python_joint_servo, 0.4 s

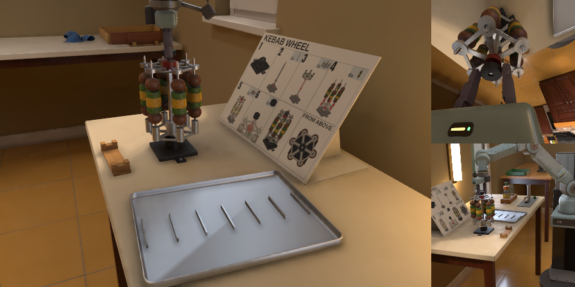R joints 55 40 12 66 -34 88 -139, 466 -461 255, 0 -1 -100, -94 34 0, 41. Torso joints 479. Base. Camera -280 -243 390, 83 -37 -42, -41 -91 1
arm.servo_j([0.953, 0.705, 0.206, 1.145, -0.597, 1.544, -2.433])
arm.gripper.move(0.041)
torso.move(0.479)
base.move(0.000, 0.000, 0.000)

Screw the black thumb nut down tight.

arm.servo_j([0.903, 0.708, 0.134, 1.132, -0.539, 1.549, -1.966])
arm.gripper.move(0.002)
